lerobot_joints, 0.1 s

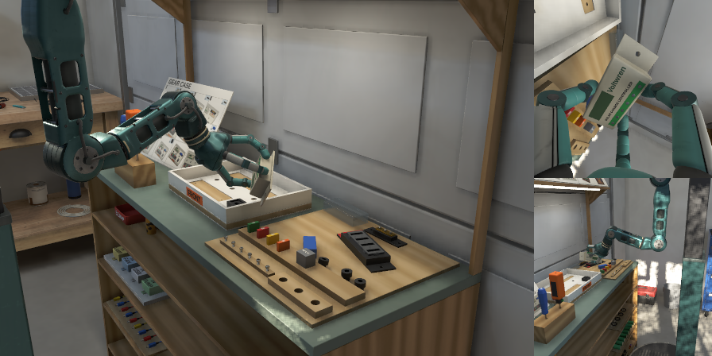R joints -13 -6 117 -9 -83 54, 495 -19 1001, 78 -47 -42, 18 -47 86, 64, tips 0 -49 152, 31 18 151, -31 18 151. Torso joints 810. Base. Camera -194 -1018 1389, 55 77 -32, 81 -58 -1
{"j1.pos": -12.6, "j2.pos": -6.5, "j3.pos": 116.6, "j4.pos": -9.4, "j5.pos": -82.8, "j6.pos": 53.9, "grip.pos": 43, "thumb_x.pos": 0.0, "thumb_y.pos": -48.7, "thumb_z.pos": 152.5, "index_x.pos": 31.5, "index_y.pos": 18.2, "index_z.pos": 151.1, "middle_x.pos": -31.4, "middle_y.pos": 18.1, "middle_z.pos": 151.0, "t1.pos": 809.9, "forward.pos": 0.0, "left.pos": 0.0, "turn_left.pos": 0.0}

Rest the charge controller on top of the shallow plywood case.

{"j1.pos": -14.4, "j2.pos": -5.3, "j3.pos": 117.9, "j4.pos": -6.4, "j5.pos": -82.7, "j6.pos": 69.9, "grip.pos": 33, "thumb_x.pos": 0.0, "thumb_y.pos": -26.6, "thumb_z.pos": 147.5, "index_x.pos": 27.5, "index_y.pos": 5.2, "index_z.pos": 149.1, "middle_x.pos": -27.8, "middle_y.pos": 4.6, "middle_z.pos": 148.9, "t1.pos": 810.0, "forward.pos": 0.0, "left.pos": 0.0, "turn_left.pos": 0.0}
